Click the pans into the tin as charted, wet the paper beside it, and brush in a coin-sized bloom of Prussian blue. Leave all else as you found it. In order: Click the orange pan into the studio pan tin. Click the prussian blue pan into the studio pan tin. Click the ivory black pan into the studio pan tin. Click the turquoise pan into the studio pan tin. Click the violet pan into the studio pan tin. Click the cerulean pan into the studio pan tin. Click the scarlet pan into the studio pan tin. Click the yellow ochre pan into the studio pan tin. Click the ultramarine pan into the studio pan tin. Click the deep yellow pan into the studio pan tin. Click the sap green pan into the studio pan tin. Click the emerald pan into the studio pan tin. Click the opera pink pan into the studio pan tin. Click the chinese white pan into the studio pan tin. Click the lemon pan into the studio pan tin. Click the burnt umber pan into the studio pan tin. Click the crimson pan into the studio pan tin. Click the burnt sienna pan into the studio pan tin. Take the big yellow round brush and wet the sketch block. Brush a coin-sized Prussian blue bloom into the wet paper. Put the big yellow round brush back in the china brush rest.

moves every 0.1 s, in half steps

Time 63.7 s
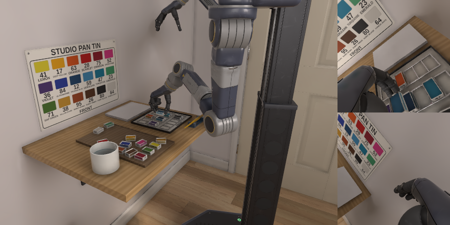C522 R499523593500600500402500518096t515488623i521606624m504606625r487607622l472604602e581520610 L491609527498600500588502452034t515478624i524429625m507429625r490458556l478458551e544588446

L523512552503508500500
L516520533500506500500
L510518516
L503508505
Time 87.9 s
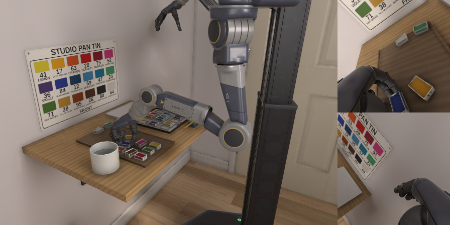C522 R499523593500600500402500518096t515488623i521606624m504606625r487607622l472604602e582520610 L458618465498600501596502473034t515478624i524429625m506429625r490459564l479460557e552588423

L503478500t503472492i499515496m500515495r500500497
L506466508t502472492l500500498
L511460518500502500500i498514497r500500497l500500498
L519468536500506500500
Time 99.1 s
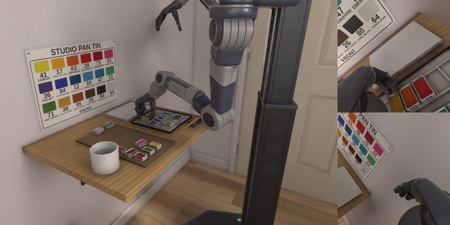C522 R500522593500600500402500518096t515488623i521606624m504606625r487607622l472604602e581520610 L473619530498600502586503449034t514478624i523430625m506429624r490457556l478458551e543586455

L503524497
hold
hold
L503510497t502485497i499507499m500506499
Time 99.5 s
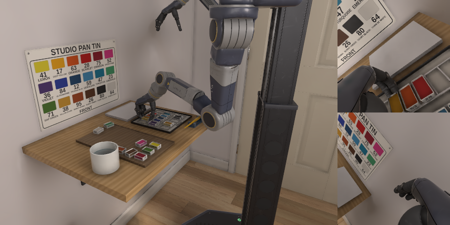C522 R500523593500600500402500518096t515488623i521606624m504606625r487607622l472604602e581520610 L473619530498600502586503449034t514479624i523430625m505429624r490457556l478458551e543586455

L503502497t500499500i500500501m500500501
L503500497499500499500t500502500i500499500m500499500
L503498497t500503500i500498500m500498500
L503494497t500503499i500497499m500497499
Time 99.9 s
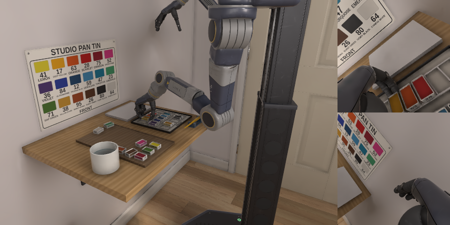C522 R499523593500600500402500518096t515488623i521606624m504606625r487607622l472604602e581520610 L473619530499600501586501449039t514482624i523427625m506427625r490457556l478458551e543586455

L503490497t500502500
L503480497
L501470496i500499500m500499500r500502504l500502504
L503464487t501500500i500499500m501499501r500501504l500501503e505498510
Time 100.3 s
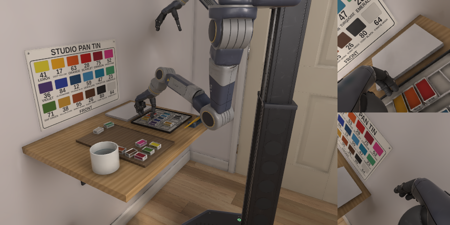C522 R499523593500600500402500518096t515488623i521606624m504606625r487607622l472604602e581520610 L473614529499600501586502449043t514483624i523425625m506425624r490458558l478460553e543586456

L504462474r500502507l501502506
L506470454i500499501r500500504l501500503
L506482433m500499500r500500504l500500503
L509490414r500500502l500500502
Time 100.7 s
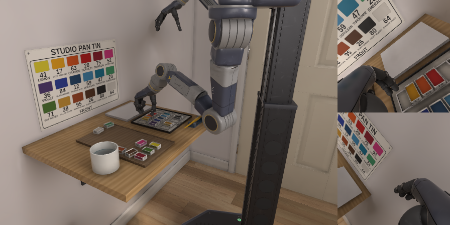C522 R499523593500600500402500518096t515488623i521606624m504606625r487607622l472604602e581520610 L474609521499600501586502449044t515483624i523424626m506424625r490459563l478460557e544587451

L512494401r500500502
L512496396500502500500
L511498397r500501501l501500501
L512500399r500501501
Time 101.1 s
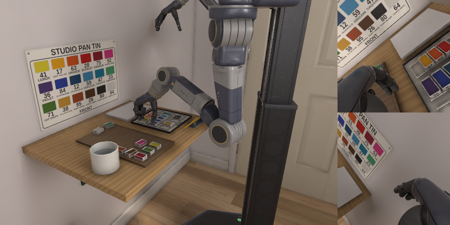C522 R499523593500600500402500518096t515488623i521606624m504606625r487607622l472604602e581520610 L477608496498600502585502448044t515483624i523424626m506423625r490459565l479461559e547589431

L512500399
L511500397r500500501e524478404
L512500396499502499500e528468402
L512502396e537460407
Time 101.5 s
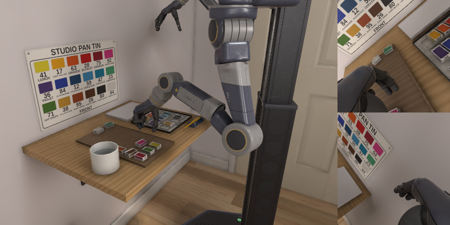C522 R499523593500600500402500518096t515488623i521606624m504606625r487607622l472604602e581520610 L479608474499600501585502447044t515483624i523424626m506423625r490460566l479460559e552584409

L511504397e543454415
L512504411500500500500
L508506427
L505512449
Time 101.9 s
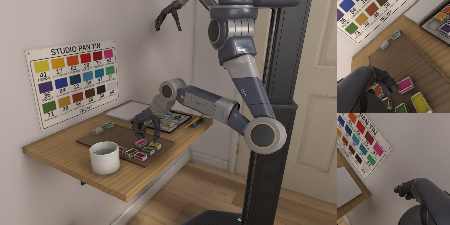C522 R499523593500600500402500518096t515488623i521606624m504606625r487607622l472604602e581520610 L481609456498600501585502447044t515483624i523424626m506423625r490460566l479460559e562574393

L505514467
L503510484
hold
hold
L501500499
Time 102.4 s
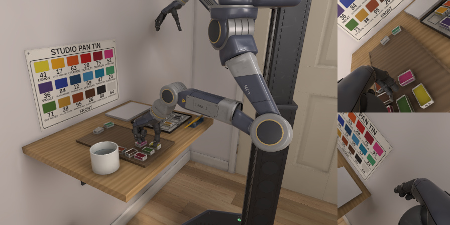C522 R499523593500600500402500518096t515488623i521606624m504606625r487607622l472604602e581520610 L481611453499600501585502447044t515483624i523424626m506423625r490460566l479460559e564571390

L501502499
L501514499
L501526499
L501528499500498500500
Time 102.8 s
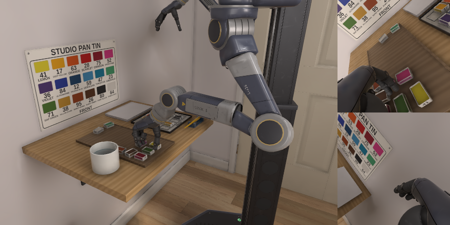C522 R499523593500600500402500518096t515488623i521606624m504606625r487607622l472604602e581520610 L481615453499600501585501447044t515483624i523424626m506423625r490460566l479460559e565571390

L503524497
L501514499
L501508499
hold
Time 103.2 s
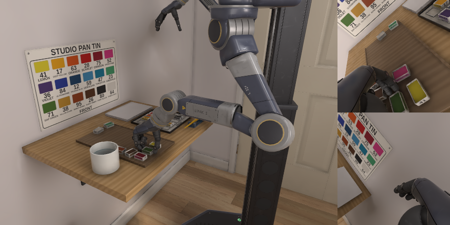C522 R499523593500600500402500518096t515488623i521606624m504606625r487607622l472604602e581520610 L481618453499600501585501448044t515483624i523424626m506423625r490460566l479460559e565571391

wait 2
Lt500495501i500506500m500508501
Lm500509501
Li500506499m500505500
Lt501495499m500502499
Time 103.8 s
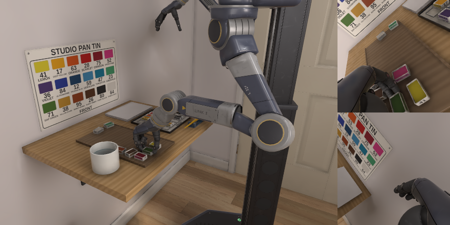C522 R499523593500600500402500518096t515488623i521606624m504606625r487607622l472604602e581520610 L481618453499600501585502448037t515481625i523429626m506429626r490460566l479460559e565571391

Lt501483496i500507498m500506497r500500498l500500499
Lt502473492i499511497m500511495r500500497l500500497
L501494499t503471491i498514497m499513495
L501484499t503471491i498515496m499515495r500500497
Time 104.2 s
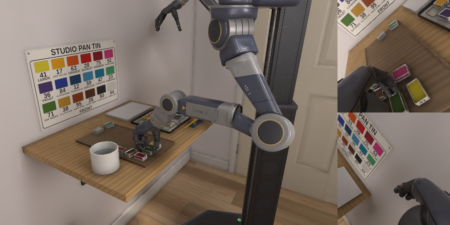C522 R499523593500600500402500518096t515488623i521606624m504606625r487607622l472604602e581520610 L481618453499600501585501448034t515478624i524429625m507429625r490460563l479460557e565571391

L503472505r500500497l501499498
L507462514t502472492i499516496l501499498e489506504
L510462531r500500497l501499498
L516474551l500500498
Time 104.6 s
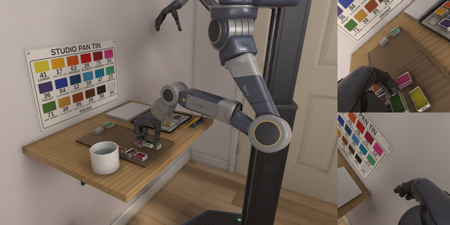C522 R499523593500600500402500518096t515488623i521606624m504606625r487607622l472604602e581520610 L482611457499600501585502448034t515479624i524430625m506429625r490460560l479459554e563573392

L521486572r500499497l500500498
L525490589
L527494599r500499498l500499498
L529498600
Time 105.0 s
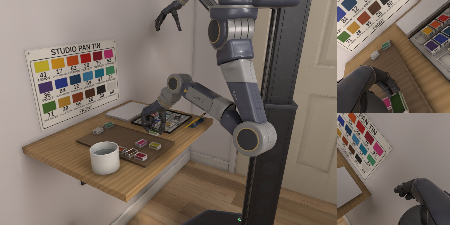C522 R499523593500600500402500518096t515488623i521606624m504606625r487607622l472604602e581520610 L487608475499600501585502448034t515479624i524430625m506429625r490459558l479459552e557581403

L530500599
L530502599t503471491r500499499
L528504592
L525508578501498501500
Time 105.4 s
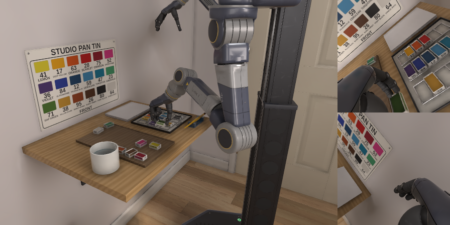C522 R499523593500600500402500518096t515488623i521606624m504606625r487607622l472604602e581520610 L492609495499600501585501448034t515479624i524430625m506429625r490458557l478458551e549587418

L518514558
L512520537
L508518518
L504510504
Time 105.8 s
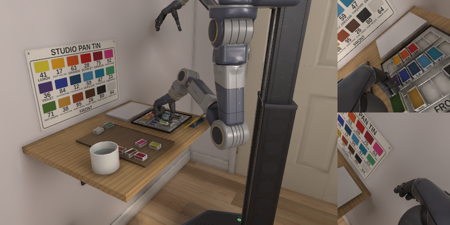C522 R499523593500600500402500518096t515488623i521606624m504606625r487607622l472604602e581520610 L495612507498600501586502449034t515479624i524430625m506429625r490458556l478458551e547588424

L503502500
hold
hold
L500508500
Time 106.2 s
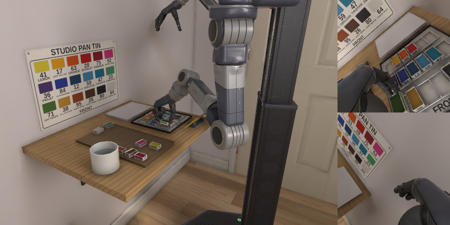C522 R499523593500600500402500518096t515488623i521606624m504606625r487607622l472604602e581520610 L496613507498600501586502449034t515479624i524430625m506429625r490458556l478458551e547588423

L499518499
L500520497
L500514497
L503512497
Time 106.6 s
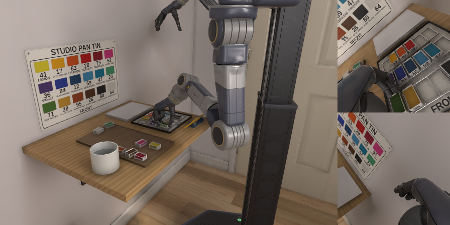C522 R499523593500600500402500518096t515488623i521606624m504606625r487607622l472604602e581520610 L495617507498600501586502449034t515479624i524430625m506429625r490458556l478458551e547588422

L501512499
L501512499
L501514499
L503518497
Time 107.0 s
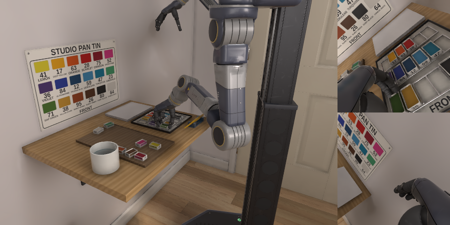C522 R500523593500600500402500518096t515488623i521606624m504606625r487607622l472604602e581520610 L495619507498600502586503449034t514479624i524430625m506430625r490458556l478458551e547588422

L503522497499500499500t504471491m500513496r499499499
hold
L503520497
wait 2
L503510497t501485497i499507498m500507498
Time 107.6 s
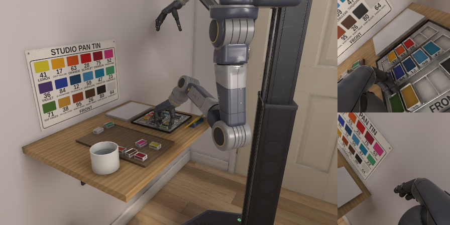C522 R500523593500600500402500518096t515488623i521606624m504606625r487607622l472604602e581520610 L495619507498600502586503449034t514479624i524430625m507430625r489457556l478458551e547588422

L503502497t500500501i500501500m500501500
L503498497t500502500i500499500m500499500
L504496498t500503500i500498500m500498500
L505494497t500503499i500496500m500496500
